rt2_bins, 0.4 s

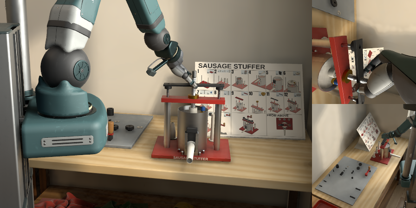R 470 329 1093, 69 -9 -72, 10 100 -3, 15, tips 16 26 124, 15 67 125, 7 45 63. Base. Camera 63 -1047 1391, 19 95 -25, 98 -20 1

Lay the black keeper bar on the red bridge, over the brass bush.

0 128 128 111 128 128 128 255 128 128 128 128 128 128 128 128 128 128 128 128
